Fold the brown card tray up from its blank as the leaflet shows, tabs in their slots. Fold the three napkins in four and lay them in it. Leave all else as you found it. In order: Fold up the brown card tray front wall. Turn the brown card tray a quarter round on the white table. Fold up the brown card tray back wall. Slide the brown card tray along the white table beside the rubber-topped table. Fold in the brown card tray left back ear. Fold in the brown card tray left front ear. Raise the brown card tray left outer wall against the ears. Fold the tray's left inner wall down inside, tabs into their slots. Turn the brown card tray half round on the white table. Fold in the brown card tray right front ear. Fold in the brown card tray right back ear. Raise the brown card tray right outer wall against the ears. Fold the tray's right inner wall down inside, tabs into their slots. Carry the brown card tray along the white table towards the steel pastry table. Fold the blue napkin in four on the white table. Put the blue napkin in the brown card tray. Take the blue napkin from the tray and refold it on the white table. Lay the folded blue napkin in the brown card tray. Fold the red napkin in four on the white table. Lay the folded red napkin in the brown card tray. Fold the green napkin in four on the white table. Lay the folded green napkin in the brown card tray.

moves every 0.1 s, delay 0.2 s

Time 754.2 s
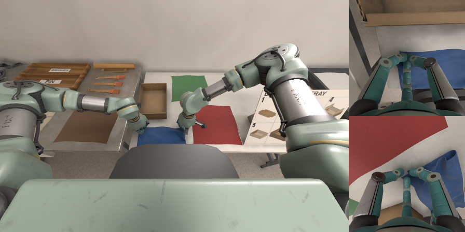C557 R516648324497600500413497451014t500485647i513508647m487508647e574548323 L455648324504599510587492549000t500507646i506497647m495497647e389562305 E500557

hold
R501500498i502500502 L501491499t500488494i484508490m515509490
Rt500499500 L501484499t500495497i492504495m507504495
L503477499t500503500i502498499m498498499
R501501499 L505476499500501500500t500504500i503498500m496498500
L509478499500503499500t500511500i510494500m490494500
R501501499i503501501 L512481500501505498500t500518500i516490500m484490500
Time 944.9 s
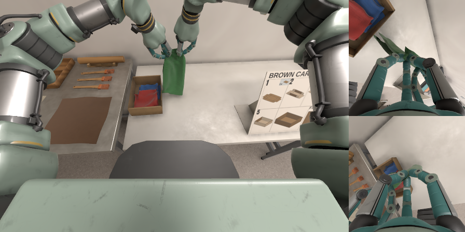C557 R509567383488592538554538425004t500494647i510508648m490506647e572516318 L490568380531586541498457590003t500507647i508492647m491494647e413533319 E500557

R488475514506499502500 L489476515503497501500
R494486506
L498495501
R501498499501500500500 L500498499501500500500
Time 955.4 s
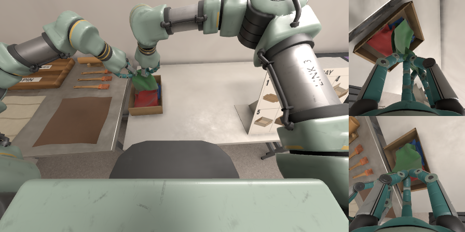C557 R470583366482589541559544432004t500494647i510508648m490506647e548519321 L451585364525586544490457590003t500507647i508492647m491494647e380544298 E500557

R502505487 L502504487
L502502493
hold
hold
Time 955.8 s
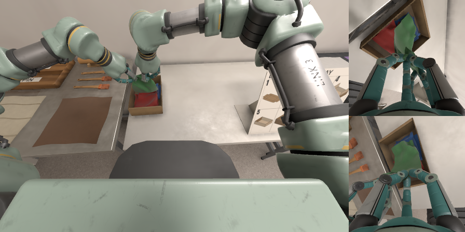C557 R471585361482591539560541432004t500494647i510508648m490506647e549519321 L451587359526587541490460591003t500507647i508492647m491494647e378545296 E500557

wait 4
R501498499
hold
hold
R501503498498500501500 L501502497499501500500
R502507496497500501500 L501507495497501500500
R502511496496500501500 L501511494496501500500
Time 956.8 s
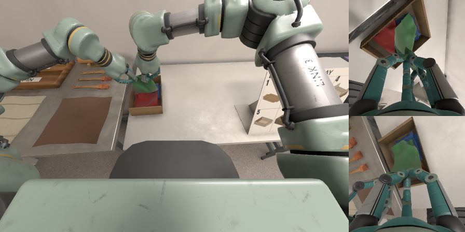C557 R471586361482591538560541431004t500494647i510508648m490506647e549519321 L451587359526587541491460591003t500507647i508492647m491494647e378545296 E500557

R502512496496500501500 L501511495495501500500
R501511497496500500500 L502511497
R501510498497499500500 L501510498497501500500
R501509499498499500500 L501510499498501500500
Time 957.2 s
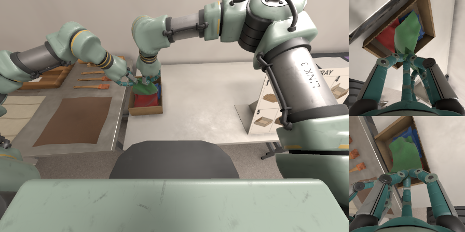C557 R471589360481592534560538430004t500494647i510508648m490506647e549521321 L451591357527589537492464593003t500507647i508492647m491494647e378546296 E500557

R501509500498499500500 L501509499498501500500
R501508501498500500500 L501508500
R501508501498500500500 L501508500498500500500
L501505500
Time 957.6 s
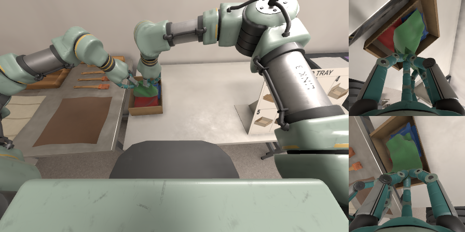C557 R471593360481593531561536429004t500494647i510508648m490506647e549524322 L451595357527590534493467594003t500507647i508492647m491494647e378548296 E500557

L501502499499500500500
R501500499
hold
hold
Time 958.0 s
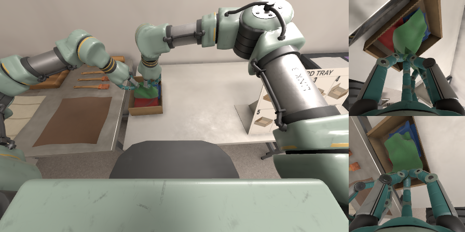C557 R471595360481594530561535429004t500494647i510508648m490506647e549526323 L452597357527591533493468595003t500507647i508492647m491494647e379549297 E500557

hold
R501501501 L501501502
R501504503 L501504504
R500507505 L501507506
R500508507500500499500 L500507508
R500507510501500498500 L500507511501500500500
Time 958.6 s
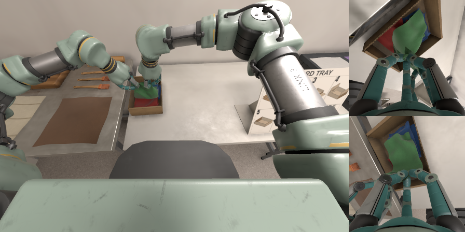C557 R471596361481594530561535429004t500494647i510508648m490506647e548527323 L451598358527591533493468595003t500507647i508492647m491494647e379550297 E500557

R500506513501500497500 L499506513501500499500
R499506516502500496500 L500506515502500499500
R499506517502500496500 L500505517502499498500
R499507517502500496500e483509499 L500506517
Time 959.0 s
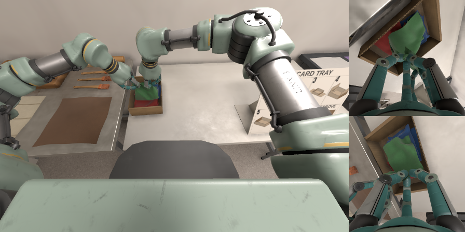C557 R471599365483594530561534429004t500494647i510508648m490506647e546530323 L451600362528590533493468594003t500507647i508492647m491494647e380551298 E500557

R500508516501500496500 L500506516
R500508515501500497500 L500507515501500499500
R500508513501500497500 L500507513
R500508513501500497500 L500508513
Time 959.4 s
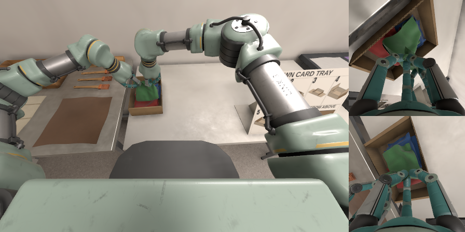C557 R470602371488594532563532429004t500494647i510508648m490506647e541532323 L451603368529589534491467594003t500507647i508492647m491494647e382553300 E500557

R500509513501500497500 L500508512500500499500
R500509512 L500508512
R501510511501500499500 L500508511
R501510510501500499500 L501508511501500500500
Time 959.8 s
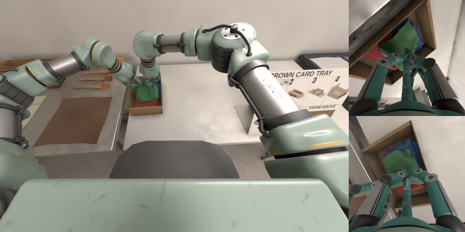C557 R470605376491594532564530429004t500494647i510508648m490506647e537536323 L451606373530589535492466594003t500507647i508492647m491494647e384555301 E500557

R501510510502500499500 L501509510
R500509509 L500509510502499501500
R500509508 L499509509
R500506505501500499500 L500506506
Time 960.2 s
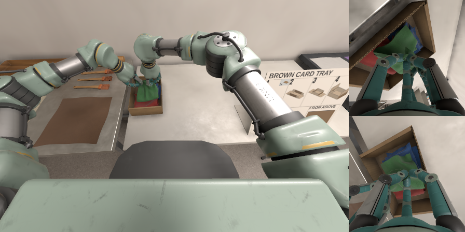C557 R470609379492594533564530430004t500494647i510508648m490506647e534540322 L451609376531589535491466594003t500507647i508492647m491494647e386557303 E500557

hold
hold
hold
hold
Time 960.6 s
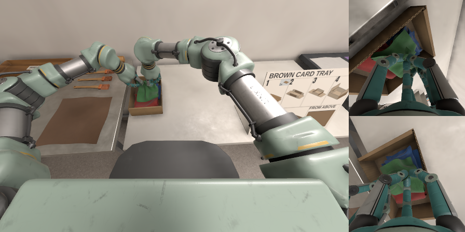C557 R470612382493594534565530430004t500494647i510508648m490506647e531543322 L450612379530588536491465593003t500507647i508492647m491494647e387559303 E500557

R501501501 L501501501
R501505504 L501504504
R501508506 L501507506
R501509506 L500508507500500499500
R500508506500500499500 L500508506
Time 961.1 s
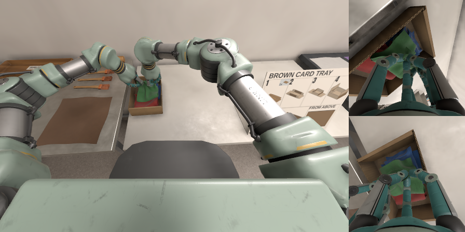C557 R470613383493594534565530430004t500494647i510508648m490506647e531544322 L450613380530588536491465593003t500507647i508492647m491494647e388559304 E500557

R500508505 L500508506
R501505503
hold
hold
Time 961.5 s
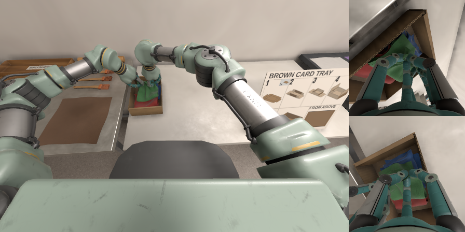C557 R469616385494594534565529430004t500494647i510508648m490506647e527547321 L450616382530588536491465593003t500507647i508492647m491494647e389561305 E500557

hold
hold
L501499499
Rt500512492i484488489m516490490 Lt500487493i485512490m516510490
Rt500503496i492493494m508495495 Lt500496496i494507495m507505495
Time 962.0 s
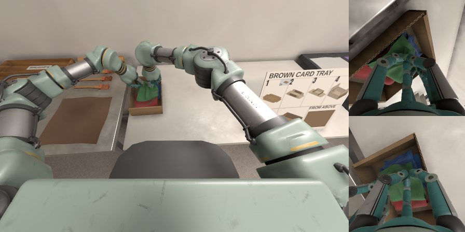C557 R470617385494594534565529430004t500494647i510508648m490506647e527548321 L450616383530588536490465593003t500507647i508492647m491494647e390561305 E500557

Rt500492499i502499498m498501499 Lt500507498i503501498m497499498
Rt500489500i505502499m495504500 Lt500510499i507498499m494497499
Rt500489500i506503500m494505500 Lt500510500i508497500m493495500
hold
Rt500498500i502501500m498501500 Lt500502501i502499501m498499501
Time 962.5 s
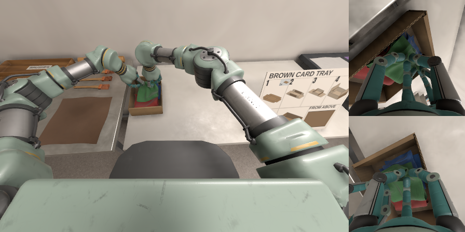C557 R470617385494594534565529430010t500487646i511507646m488506646e527548321 L450617383530588536490465593009t500513646i511493646m489494645e390562305 E500557

hold
Rt500501500 Lt500499500
hold
hold
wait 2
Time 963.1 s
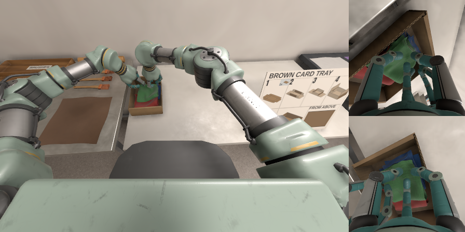C557 R470617385494594534565529430020t500482646i515509646m484509646e527548321 L450617383530588536490465593020t500518647i516491647m484491647e390562305 E500557

R501492498 L501492498
R501486498 L501485497
R503479497 L501479496
R505476495t500495500i505503500m496502500 L500475495t500504500i503498500m496498500
R509471493t500490500i509505500m492505500e510480503 L497472493t500510500i509495500m491495500
R512468491e516476503 L495468491m492495500
